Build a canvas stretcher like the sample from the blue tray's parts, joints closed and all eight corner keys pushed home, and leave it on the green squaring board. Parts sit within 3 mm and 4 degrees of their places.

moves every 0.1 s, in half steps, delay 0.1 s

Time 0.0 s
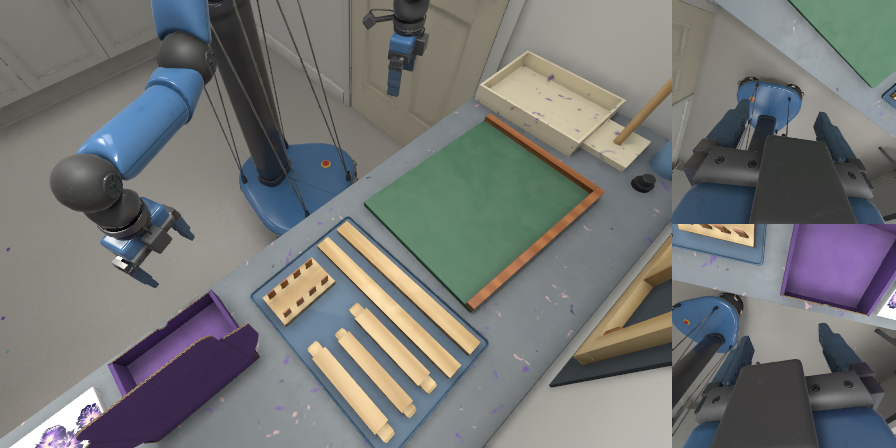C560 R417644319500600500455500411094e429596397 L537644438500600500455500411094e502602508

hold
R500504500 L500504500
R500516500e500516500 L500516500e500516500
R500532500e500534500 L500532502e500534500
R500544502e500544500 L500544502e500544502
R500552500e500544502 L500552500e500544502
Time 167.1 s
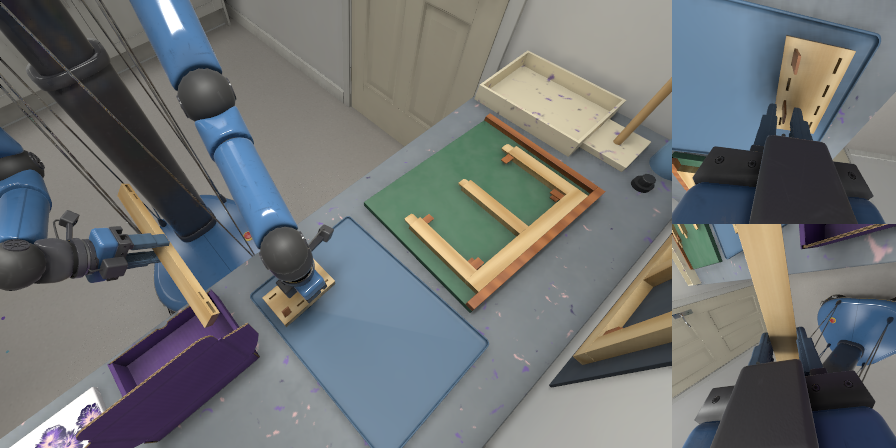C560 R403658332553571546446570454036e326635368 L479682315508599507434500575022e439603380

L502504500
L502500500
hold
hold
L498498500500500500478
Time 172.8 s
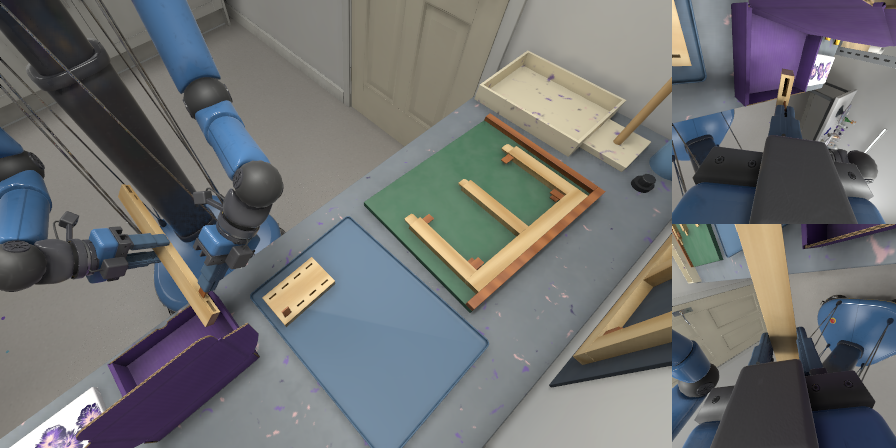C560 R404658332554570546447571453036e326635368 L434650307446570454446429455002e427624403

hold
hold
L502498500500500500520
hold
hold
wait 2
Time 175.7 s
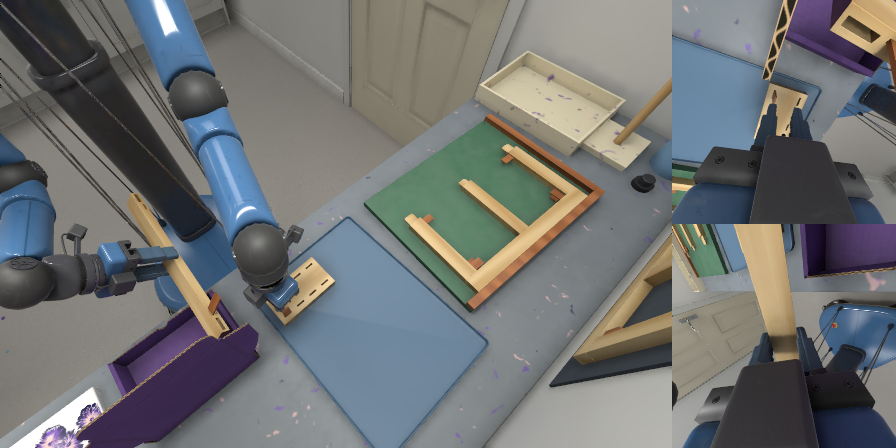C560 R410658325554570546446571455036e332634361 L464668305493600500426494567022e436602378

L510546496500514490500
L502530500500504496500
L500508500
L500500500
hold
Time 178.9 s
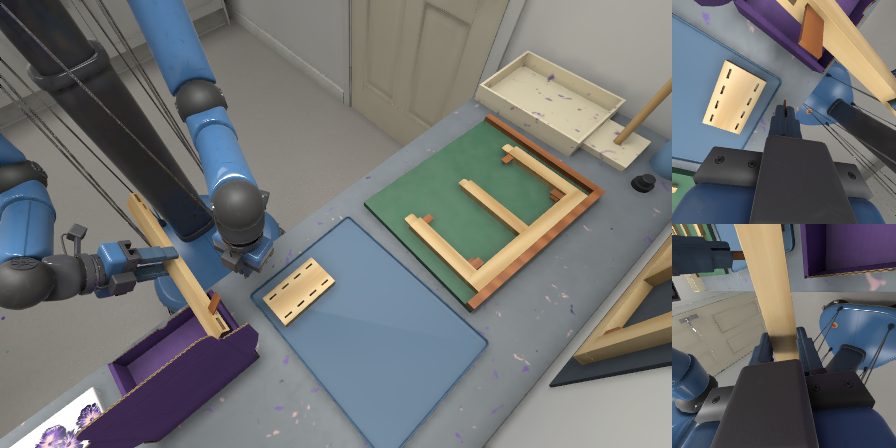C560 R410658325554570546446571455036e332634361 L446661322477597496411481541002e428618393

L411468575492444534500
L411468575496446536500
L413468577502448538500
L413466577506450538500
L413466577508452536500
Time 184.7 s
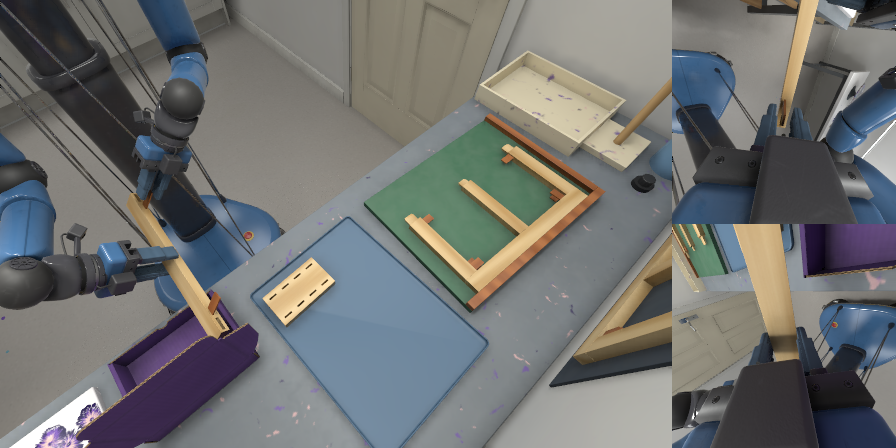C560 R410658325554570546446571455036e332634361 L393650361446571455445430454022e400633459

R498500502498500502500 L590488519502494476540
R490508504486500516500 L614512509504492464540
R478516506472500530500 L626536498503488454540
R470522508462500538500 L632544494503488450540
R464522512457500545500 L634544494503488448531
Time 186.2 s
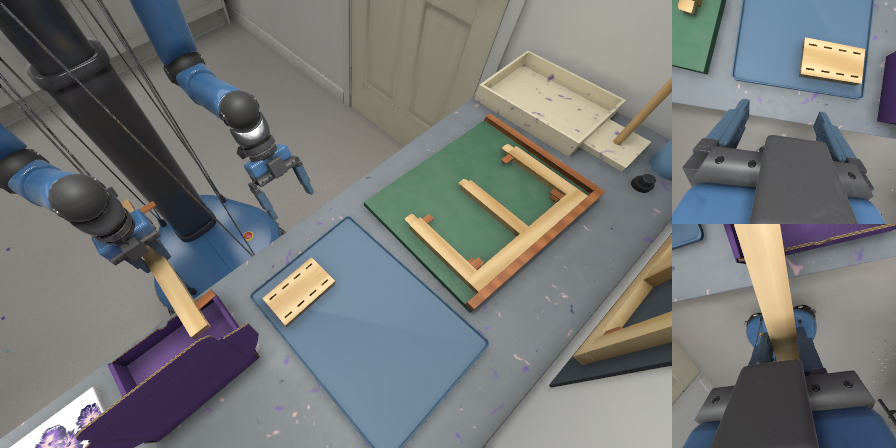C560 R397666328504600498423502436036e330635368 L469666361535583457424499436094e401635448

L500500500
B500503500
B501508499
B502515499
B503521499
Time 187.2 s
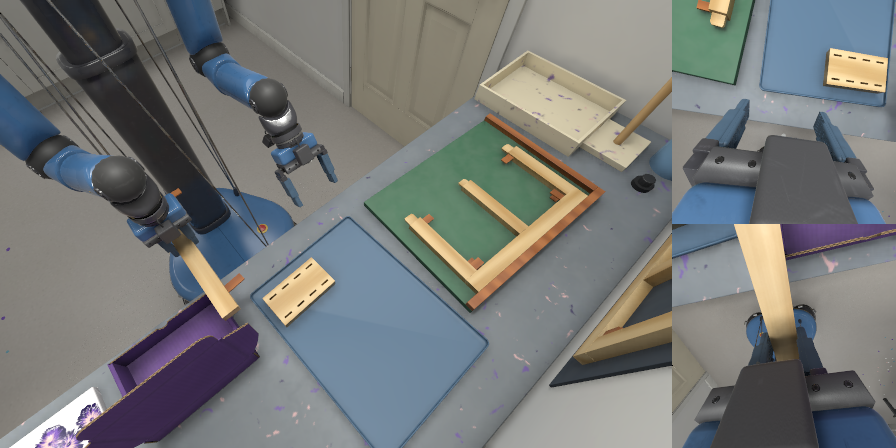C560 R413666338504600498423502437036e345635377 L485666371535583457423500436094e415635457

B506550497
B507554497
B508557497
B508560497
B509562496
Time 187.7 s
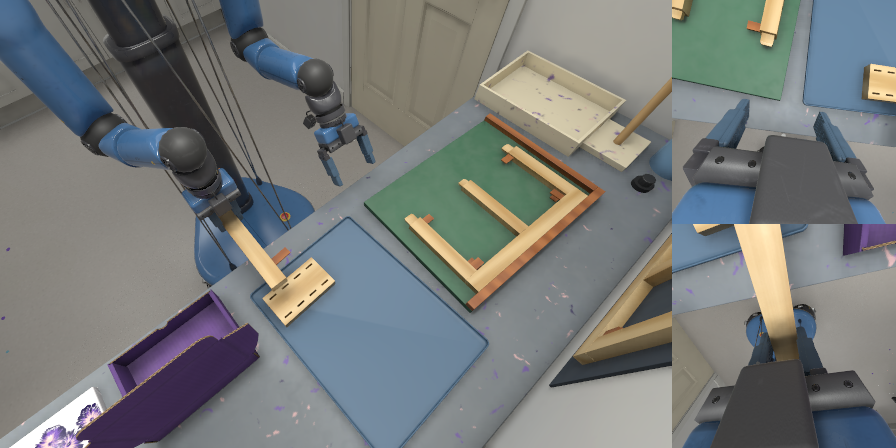C560 R437666353504600498422502437036e368635392 L509666385535583456422500437094e439635471

B509564496
B509565496
B509566496
B509566496
B509566496
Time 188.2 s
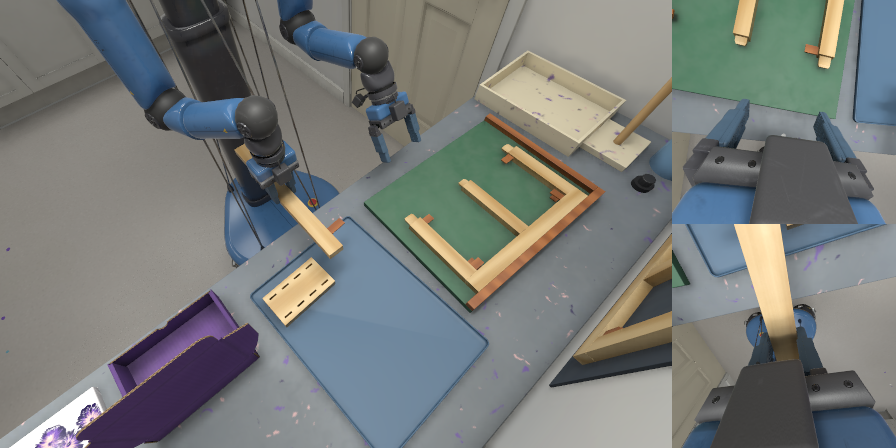C560 R467666371504600498421502439036e398635411 L540666401534583456421500438094e471635489

B509565496
B508563496
B508561496
B508559496
B508556497
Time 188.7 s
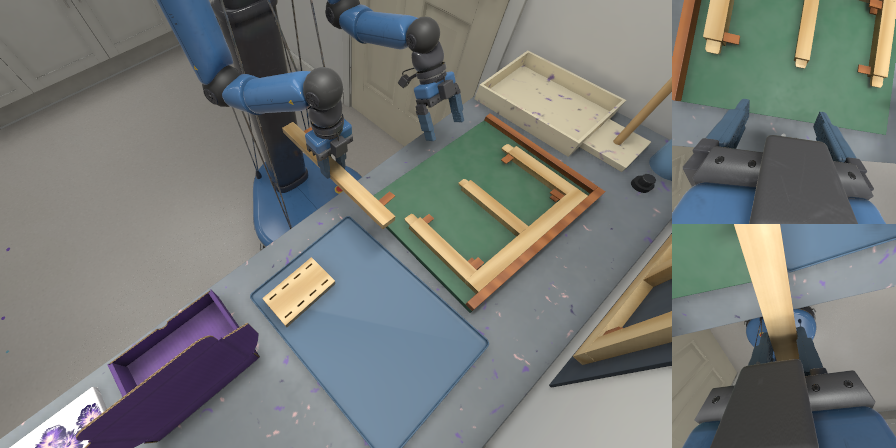C560 R496666388503600498420502440036e428635429 L569666418533583455420500440094e502635506

B507553497
B506549497
B506544497
B506539498
B505535498
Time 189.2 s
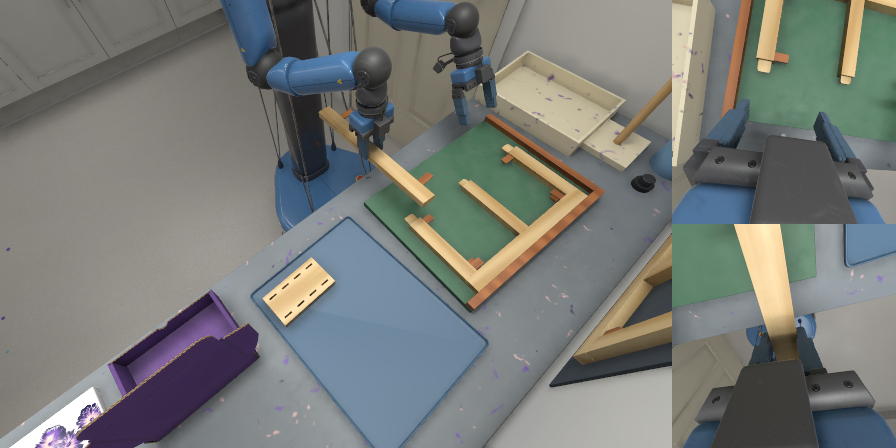C560 R519666401503600498419501441036e452635443 L593666430533583455420499441094e527635520

B504530498
B503524498
B502518499
B501512499
B501506500
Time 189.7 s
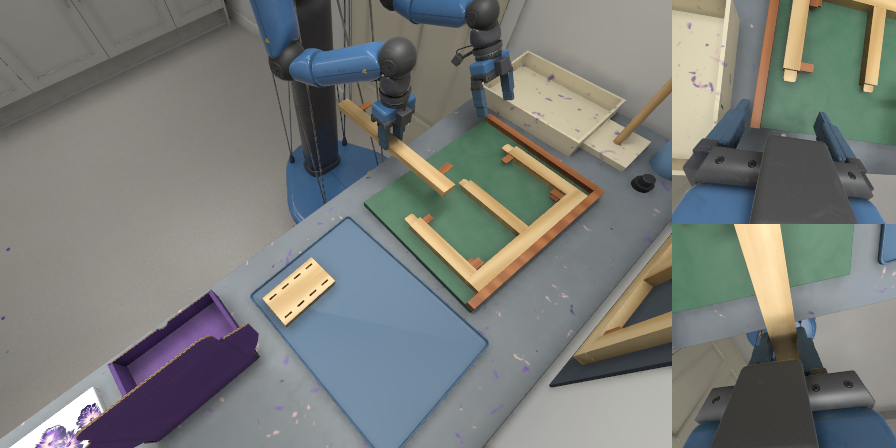C560 R531666408503600498419501441036e466635451 L604666436532583455419499441094e541635527

hold
hold
hold
hold
hold
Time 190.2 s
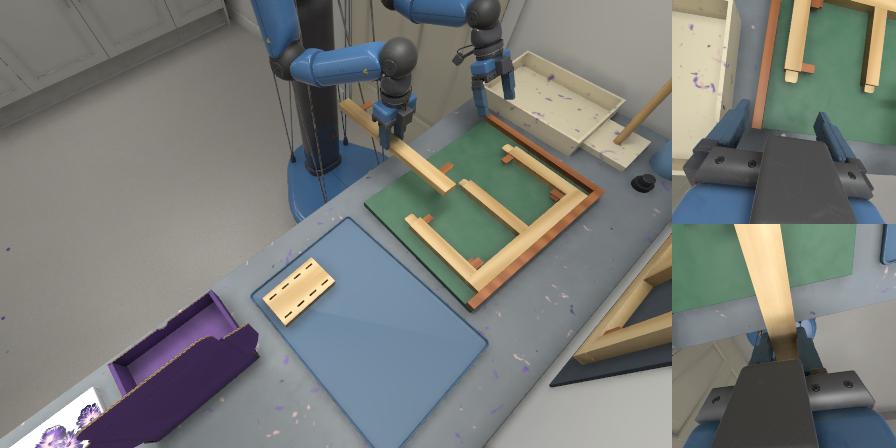C560 R531666408504600498419502441036e467635452 L605666436533583455419500441094e542635527

R520508498500522500500
R538518494502544500500
R550526489502556500500
R556528487502562500500
R558526487502564500500
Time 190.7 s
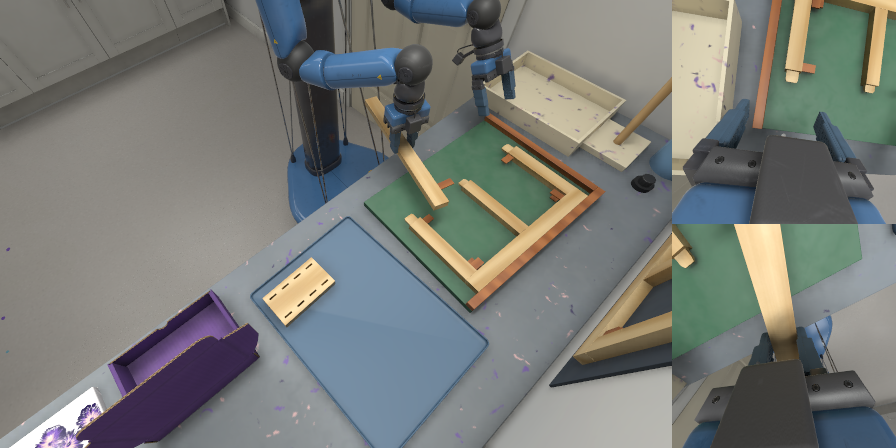C560 R539671406502600498404502472036e472634449 L605666436533583455419500441094e542635527

R558522489502566500500
R556516489502566500500
R556512489500566500500
R558508489500566500500
R558506489502566498500
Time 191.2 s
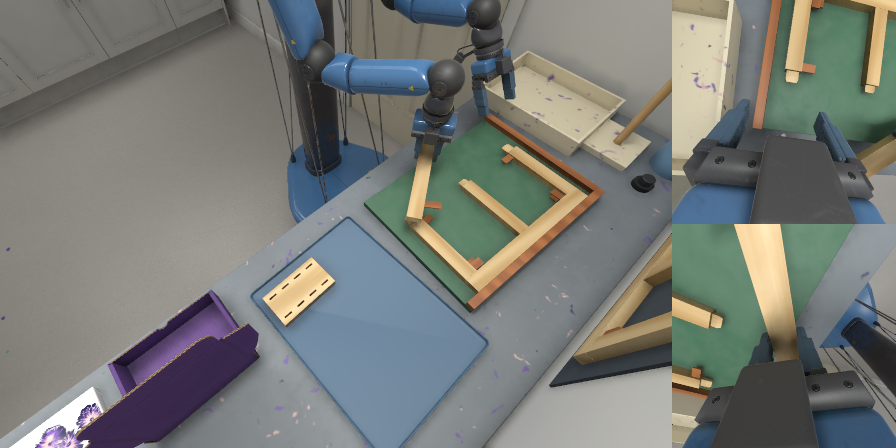C560 R555676403500600499406501534036e485631442 L605666436533583455419500441094e542635527

R556504489502564498500
R554506489502562500500
R542522491502548500500
R528538496500532500500
R512540500500516500500
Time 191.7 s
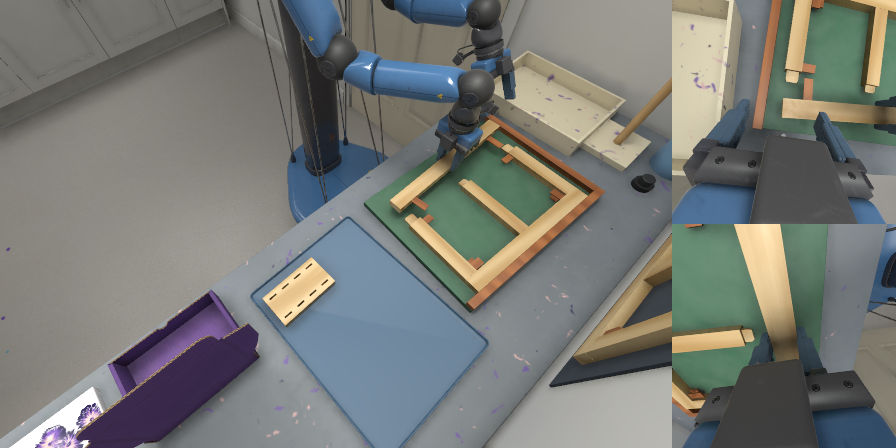C560 R569681400500600501436499577036e497625437 L605666436533583455419500441094e542635527

R504532500
R500518500500500498500
hold
R498498500
hold
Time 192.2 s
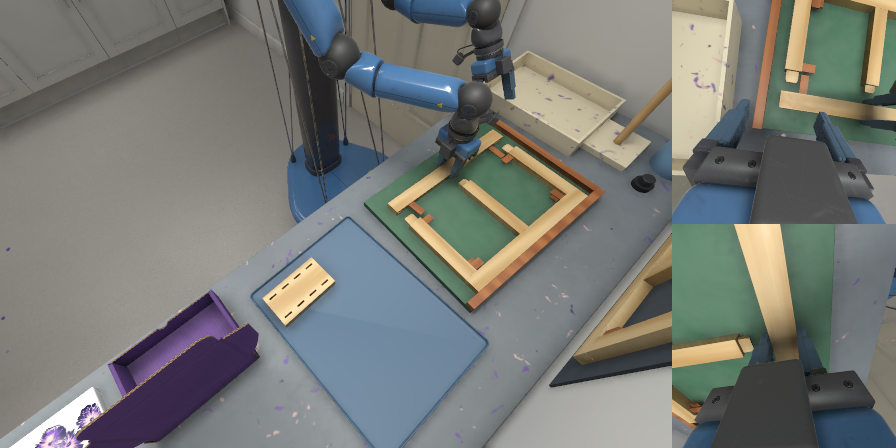C560 R570687400501600501440500580036e499624436 L605666436533583455419500441094e542635527

hold
hold
R500500500500500500518
hold
hold
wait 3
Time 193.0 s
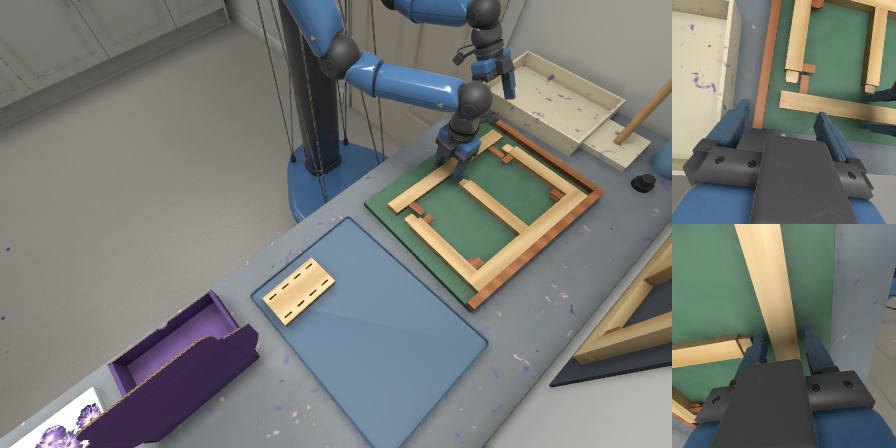C560 R570687400500600501440500580054e499624436 L605666436533583455419500441094e542635527

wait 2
R480500486
R462500470
R460500469498500502500
R468500474
R484500486
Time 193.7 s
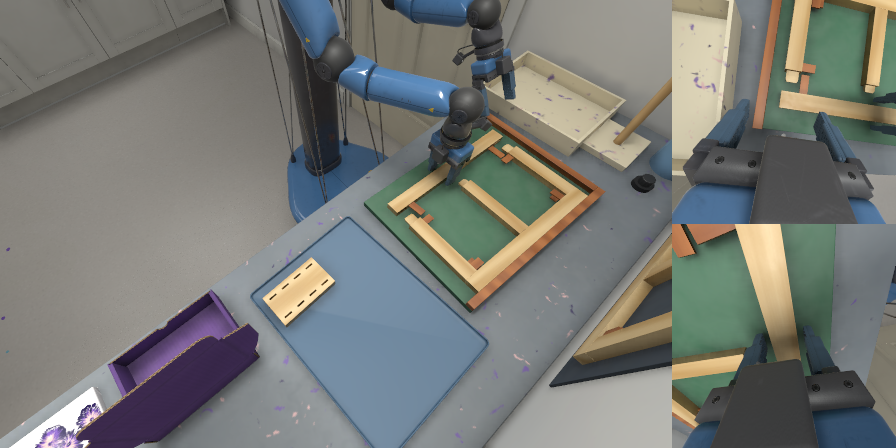C560 R564687395500600500440500580054e495626436 L605666436533583455419500441094e542635527

hold
R500500500
hold
hold
hold
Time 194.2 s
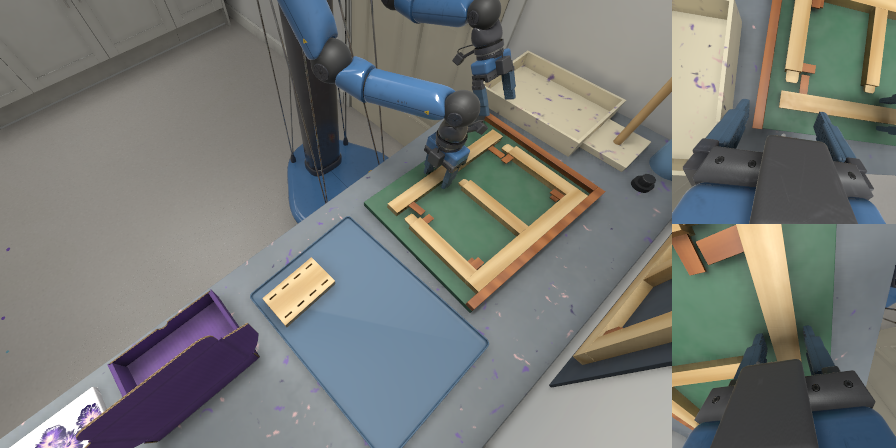C560 R562687393499600500440500580054e494626435 L605666436533583455419500441094e542635527

R498500500
hold
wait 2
R500498500500500500460
R498498500500500500460
R500500500500500500460
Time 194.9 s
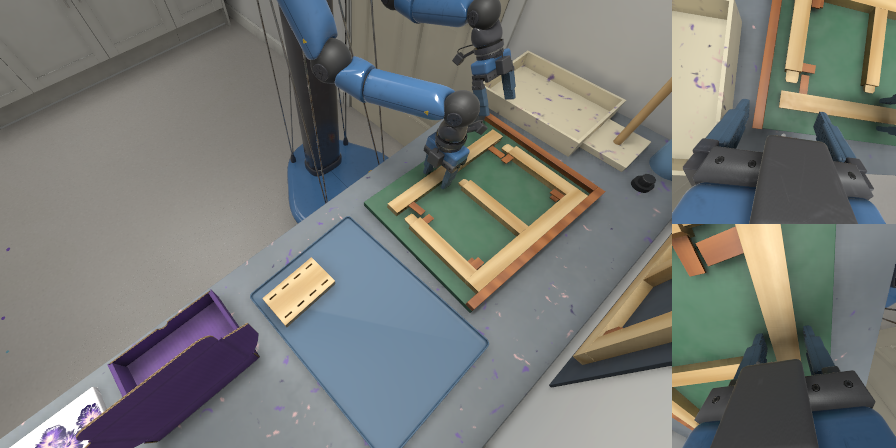C560 R561687393499600500440500580054e494626436 L605666436533583455419500441094e542635527

R500500500
hold
R500500500500500500460
R500500500500500500490
R500500500500500500490
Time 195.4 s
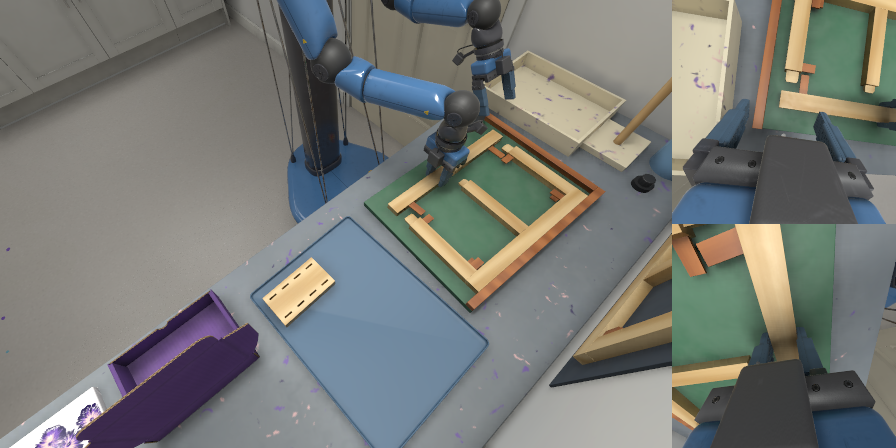C560 R561687393499600500440500580036e494626435 L605666436533583455419500441094e542635527

R500500500500500500490
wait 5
R500500498
R504500494
R506500490
R506500490
R506500490
R508500490
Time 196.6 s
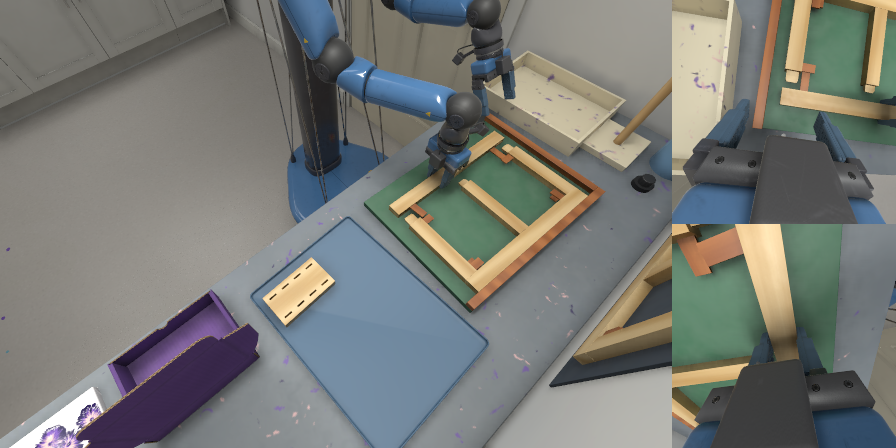C560 R562687392499600500440500580036e496625434 L605666436533583455419500441094e542635527

R508500490
R508500490
R508500490
R506498492
R506498492
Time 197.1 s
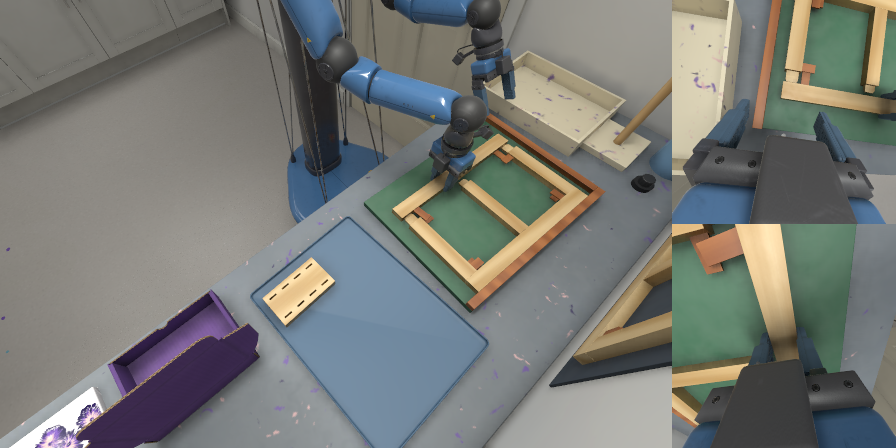C560 R564687389499600500440500580036e498623432 L605666436533583455419500441094e542635527

R508500492
R508498490
R506498490
R506500492
R508500492
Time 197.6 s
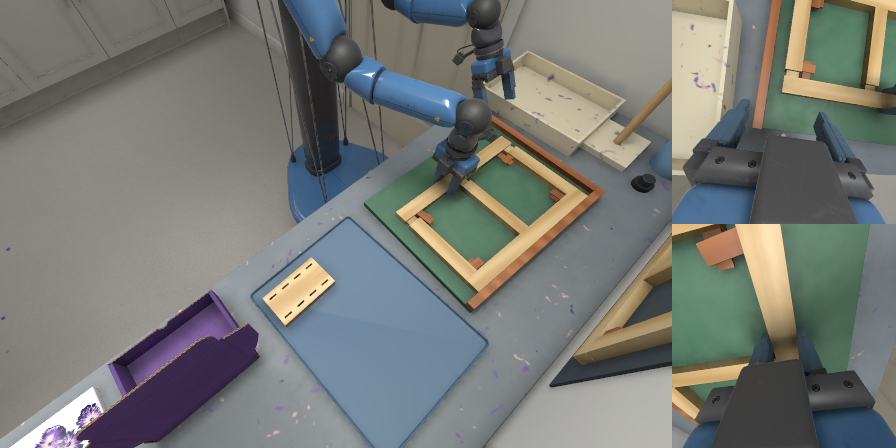C560 R566687387499600500440500580036e500622430 L605666436533583455419500441094e542635527

R508498490
R506498490
R506500492
R508500492
R506498492
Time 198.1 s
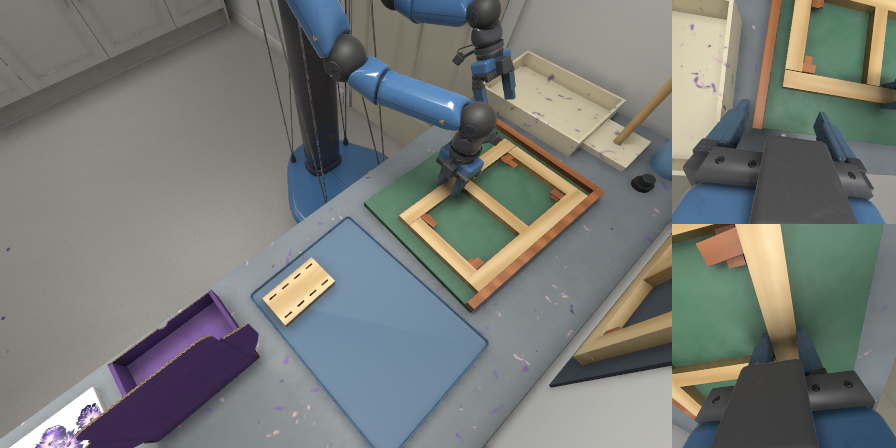C560 R568687384499600500440500580036e502620428 L605666436533583455419500441094e542635527

R500500500500500500500
hold
R500500500
hold
hold
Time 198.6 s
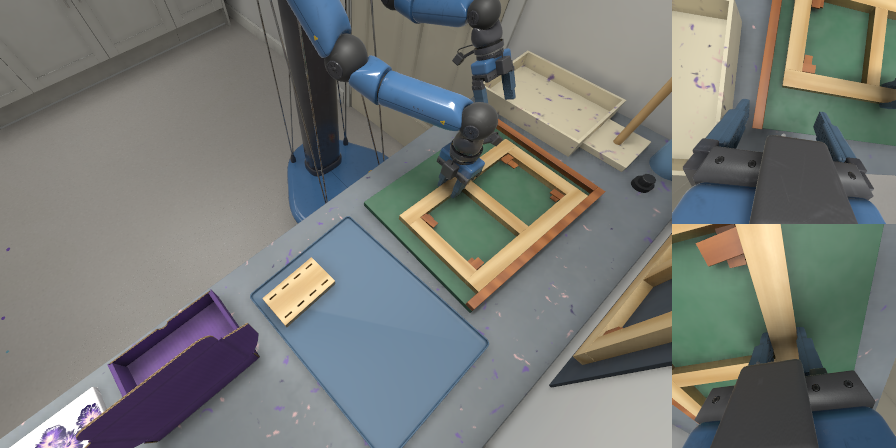C560 R568687384499600500440499580036e502620428 L605666436533583455419500441094e542635527

hold
R500500498500500498517
hold
hold
hold
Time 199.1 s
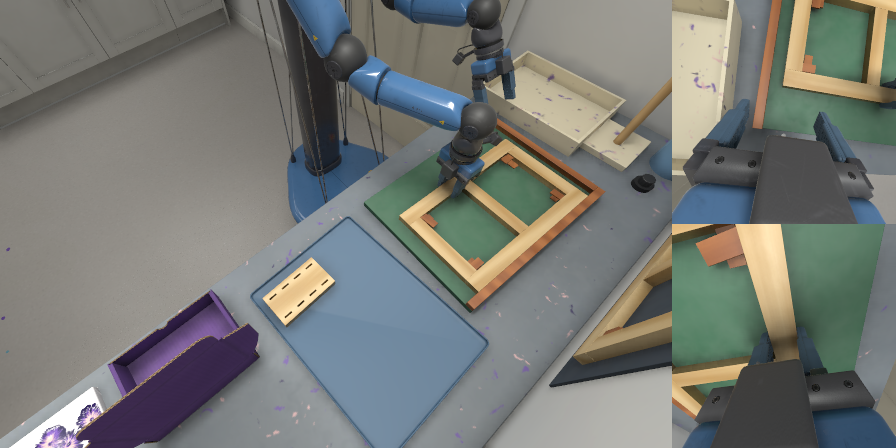C560 R568687384500600500440500580051e502620428 L605666436533583455419500441094e542635527

hold
hold
R500498502
R498496500500500500540 L500500500500502500500
R488480488500500500540 L502504488508516500500
R474458470500500500540 L502512474516536498500
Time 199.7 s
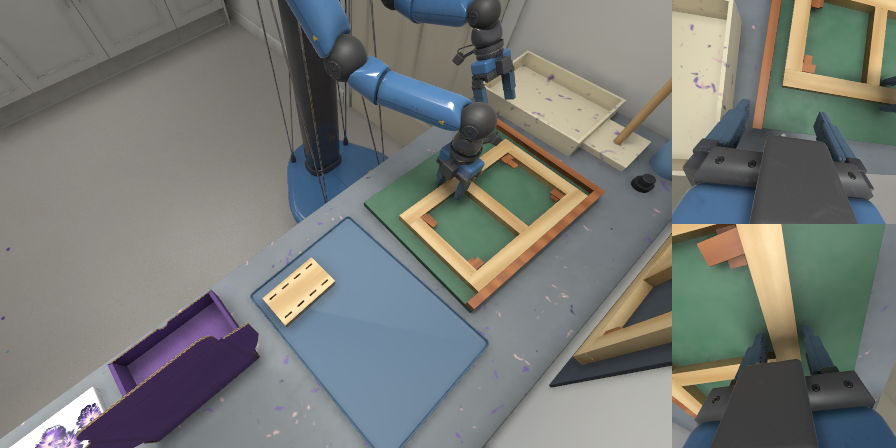C560 R568686384500600500440500580053e501620428 L605666436532583455418500443094e543635526

R451464445500500500540 L504518464522552496500
R429488421500500500526 L503522458526560496500
R431512423 L503522456528562498500
R447526439 L505520458528564498500
R470534466 L505520460526564496500
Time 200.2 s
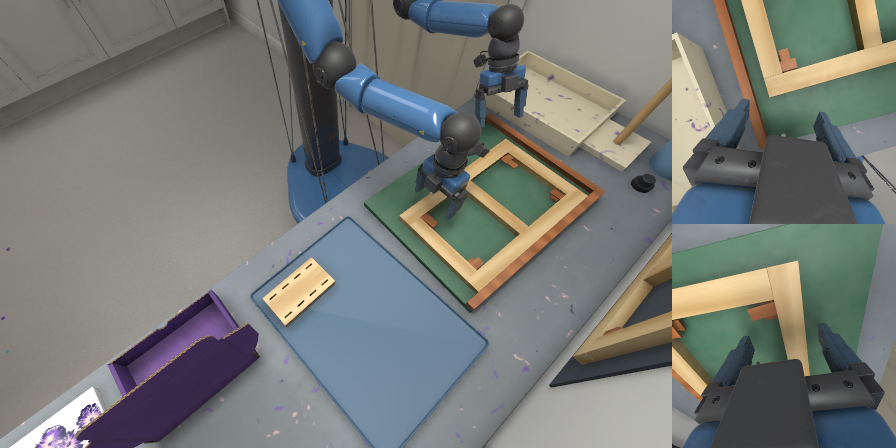C560 R554681369500600500440500580094e495621423 L606671426515591462401510486094e552635513

R490534490 L508520462526564496500
R500524500 L508520462528564496500
L510520462528564496500
L510520462526562496500
L508518462526562496500
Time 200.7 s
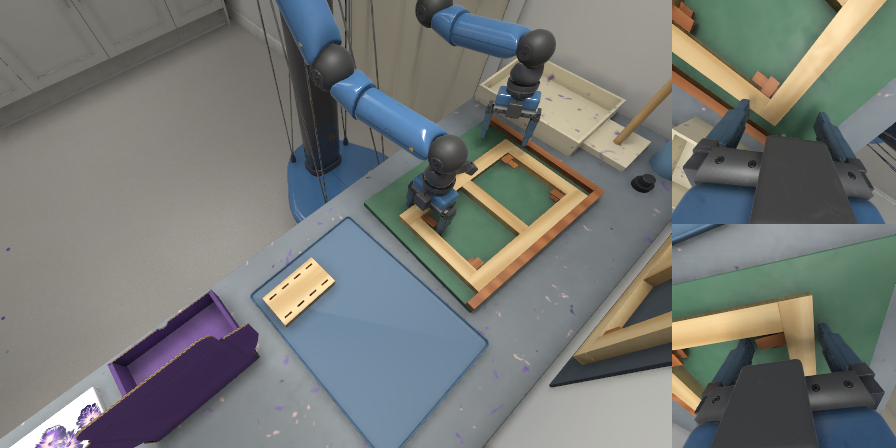C560 R550688364500600500440500580094e495621421 L608677414500599485416508553094e567627488

L508526470522552496500
L506536478516536498500
L504540490508520498500
L502536496
L500524500
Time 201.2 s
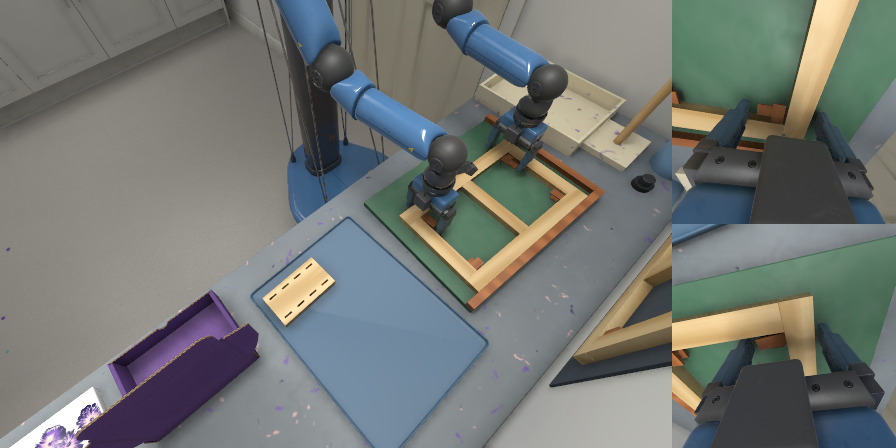C560 R550688364500600500440500580094e495621421 L610685408500600500440500580094e571621478

hold
hold
hold
hold
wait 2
R502500502
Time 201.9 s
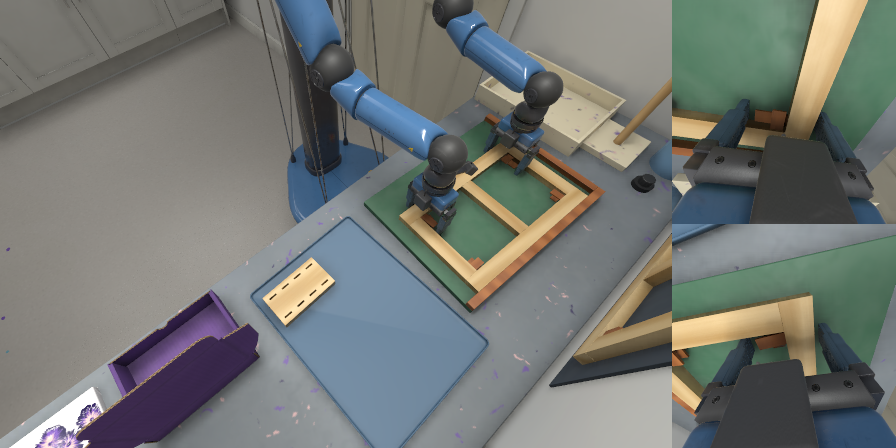C560 R550688364500600500440500580094e495621421 L610688408500600500440500580094e571621477

hold
hold
hold
R498498500500500500460 L500500500500500502460
R496498498500500500460 L498500502500500502460
R496500500500500500460 L496498504500500500460
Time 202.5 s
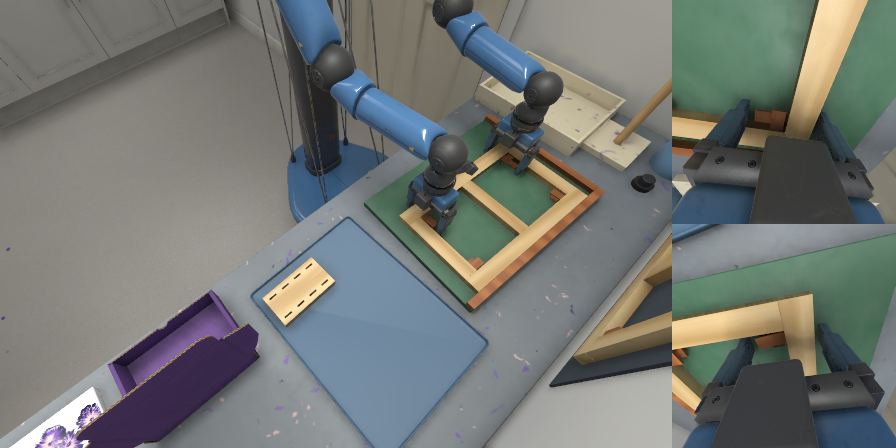C560 R550688364500600500440500580094e495621421 L610689408500600500440500580094e571621477

R496500504 L494498508500500500460
R494500506 L494498508500500500460
R496500506500500500460 L498498502498500500460
R500500502500500500460 L498502500500500500460
R502500500500500500460 L500500500500500500460
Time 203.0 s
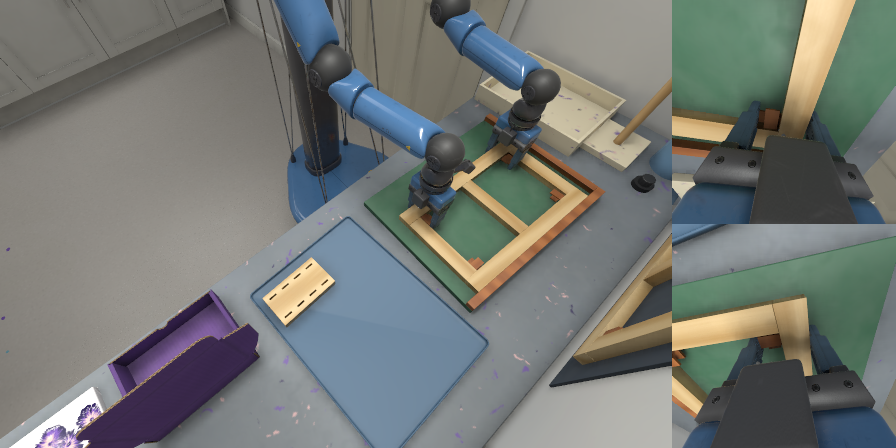C560 R549688365500600500440500580066e494622422 L608688410500600500440500580065e570622479

R502500500500500500460 L500498500500500500460
R500500500500500498460
hold
L498500500
hold
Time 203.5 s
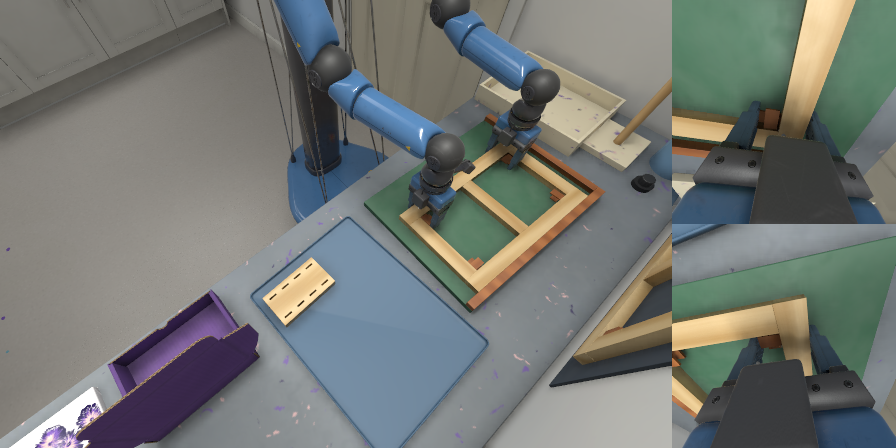C560 R549688365500600500440500580066e493622422 L608688410500600500440500580065e570622479

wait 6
R502500500500500500515 L500498500502500500515
hold
hold
L500500500
hold
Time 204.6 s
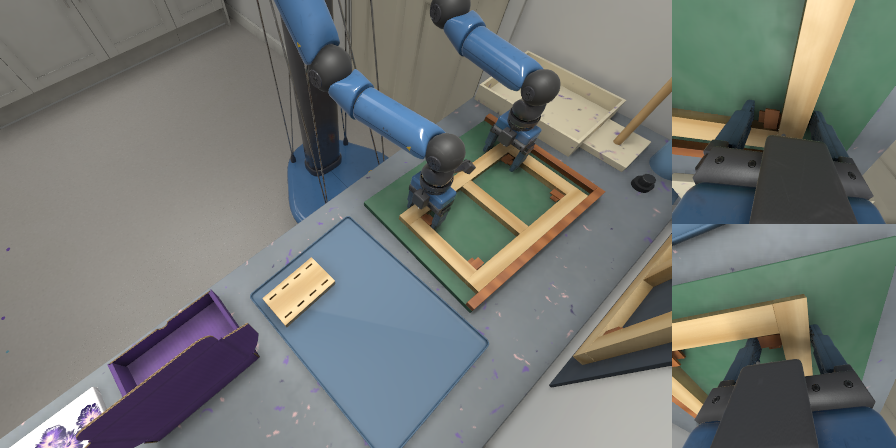C560 R549688365500600500440500580081e494621422 L608688410500600500440500580080e570622479

hold
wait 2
R496470494 L478498484
R492446482498500498500 L454498467498500500500
R477458452494500496500 L443496459
R465484424492502494500 L446496461
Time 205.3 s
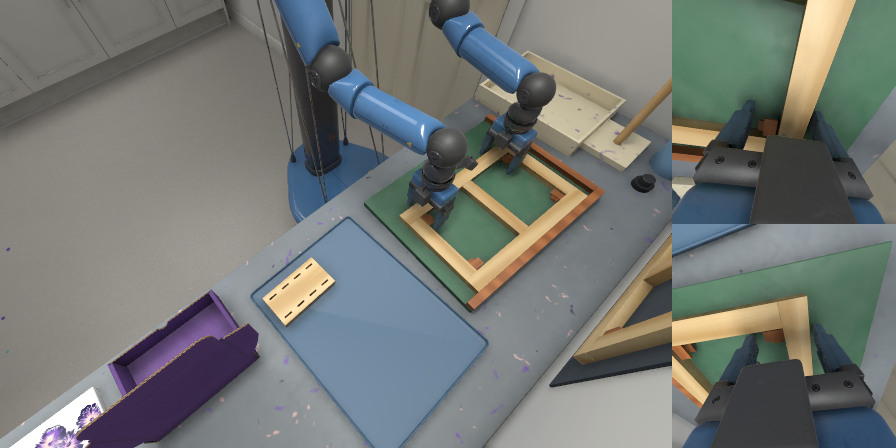C560 R549682364501600499440501580081e493622422 L604688406500600500440500580080e568622477

R463500414492502494500 L456496465
R467512424494500494500 L466498472
R481528456 L482498486
R496538488
R514526512498500500500
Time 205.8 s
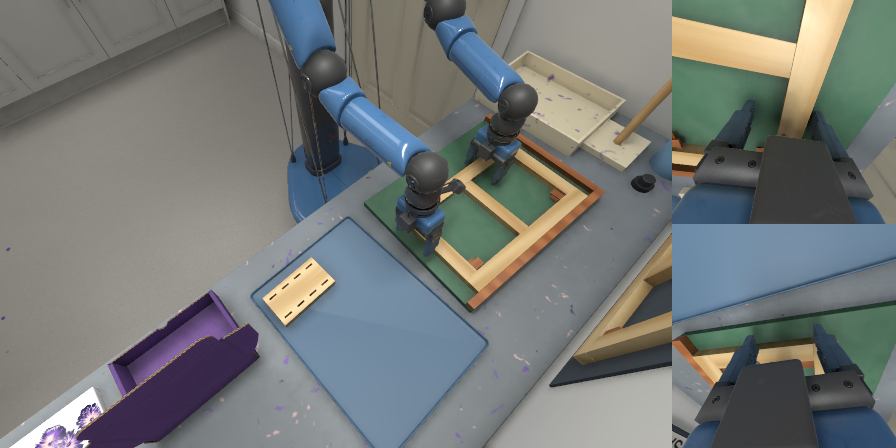C560 R540685345505600494441508580081e491618413 L593688398500600500440500580080e565620473

R528506524 L500500502
R530498524
R526500520
R518500514
R512500510
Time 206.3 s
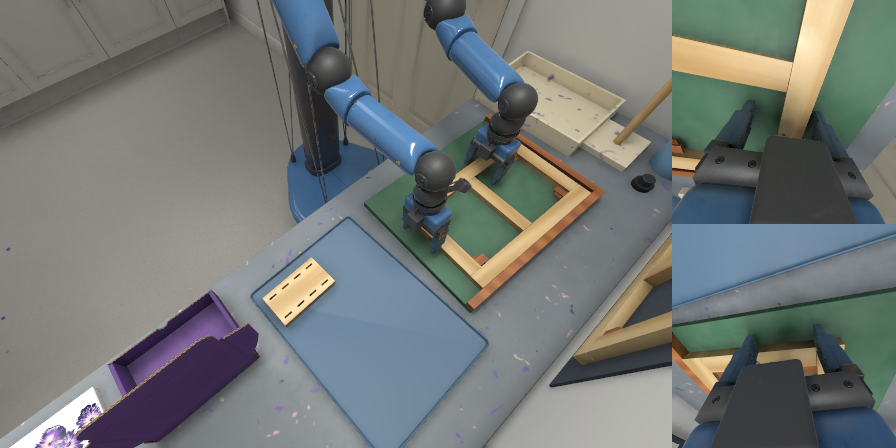C560 R546687349505600493441509580081e493618415 L593688398500600500440500580080e565620473

R508500508
R508498508
hold
hold
R498500500 L504498498
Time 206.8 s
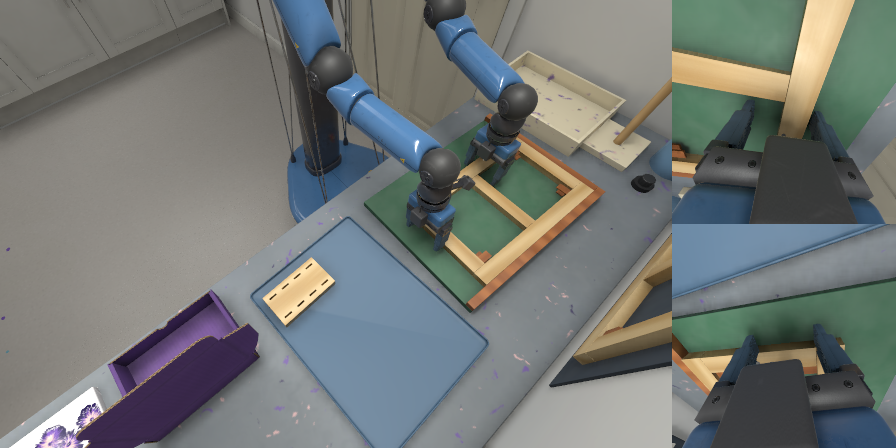C560 R548687351505600493441509580081e494618416 L593688398500600500440500580080e565620473

R494500498 L506500496
R494498496 L508500494
R496498496 L506498492
L504498492
L504500492
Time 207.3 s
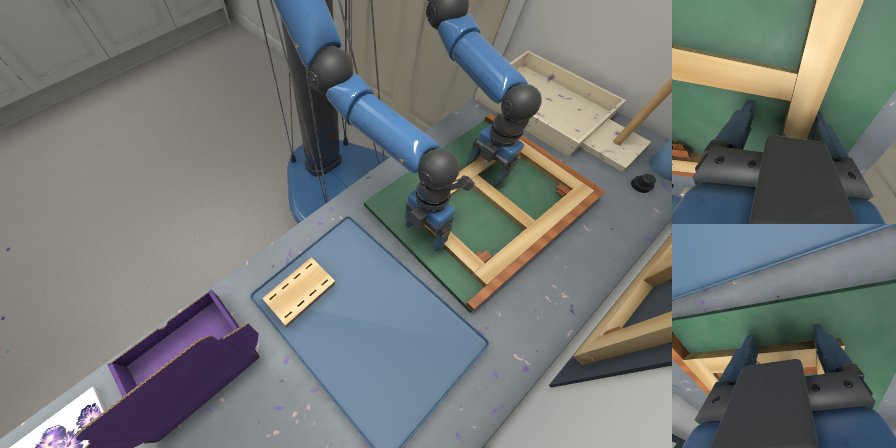C560 R547687350505600493441509580081e494618416 L594688397500600500440500580081e566619471

hold
L504498496
L500498502
L494498508
hold
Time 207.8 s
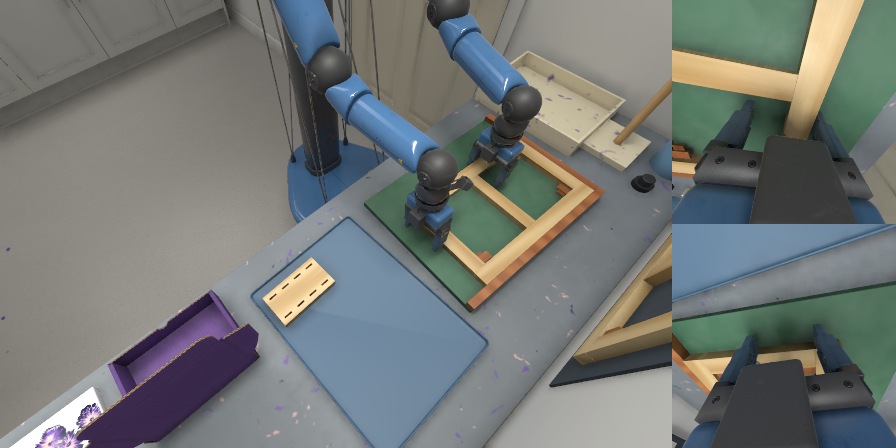C560 R547687350506600493441509580081e493618416 L594688397500600500440500580080e566618471

hold
hold
R496494498 L498464504
R494484496498498502500 L496430510498494500500
R494454502498492502500 L498430520492472500500
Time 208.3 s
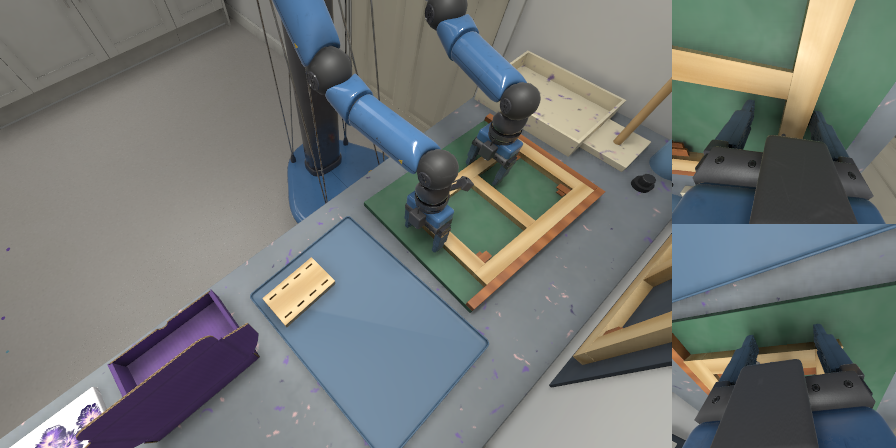C560 R547686350505600493441509580081e493619416 L593682398500600499439501580080e565621474

R494426512496482502500 L500448532488450502500
R488432528490460504500 L502462538484438504500
R485454542484440506500 L504470538482436502500
R483470546480432508500 L504474536484436502500
R483472546480430508500 L506474534484436502500
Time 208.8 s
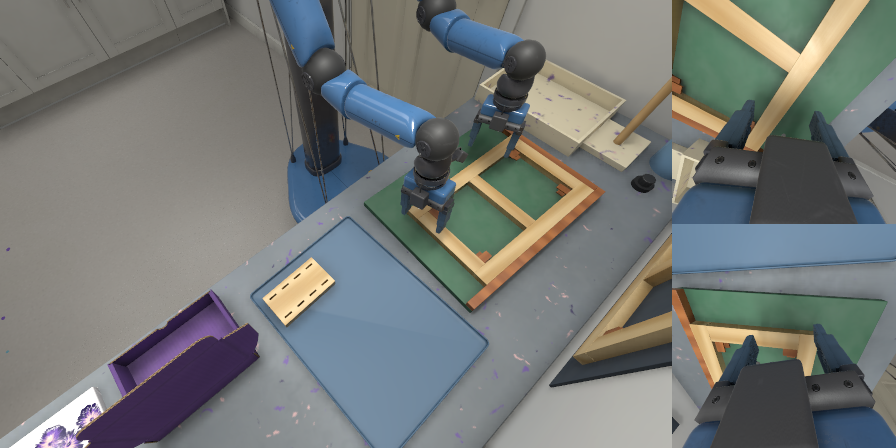C560 R544672355505599487420512559081e489624423 L594671405501599487411507546080e562627485

R485472548482428508500 L506474534484438502500
R485472546482428508500 L506474536482438502500
R485472546482430506500 L506474536482436502500
R485470548482430506500 L506474536484438502500
R487472546482432508500 L506474534484440502500
